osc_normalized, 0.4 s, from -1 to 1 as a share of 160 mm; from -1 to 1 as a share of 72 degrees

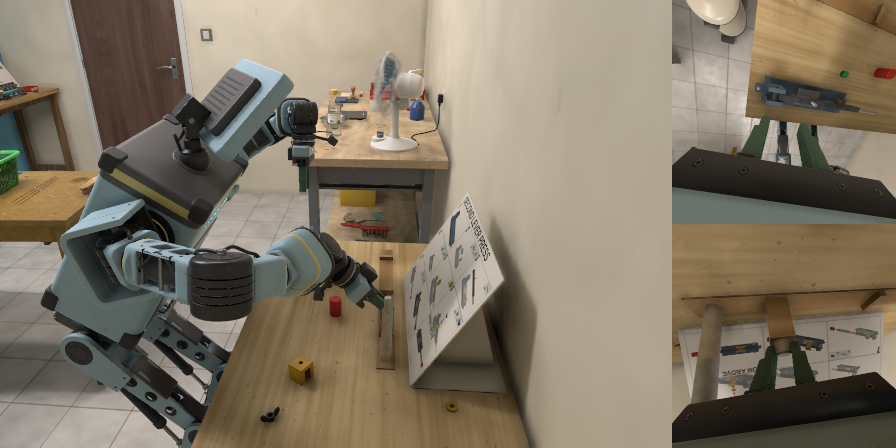R 599 -140 84, 68 18 -71, -26 97 0, 21. L 354 268 209, 0 -19 -98, 0 -98 19, 39. Base. Camera 581 -1077 732, -9 90 -43, 100 9 -1

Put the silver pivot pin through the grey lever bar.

[0.000, 0.002, 0.262, 0.000, 0.000, 0.000, 0.79, 0.000, 0.000, 0.000, 0.000, 0.000, 0.000, 0.30, 0.000, 0.000, 0.000]
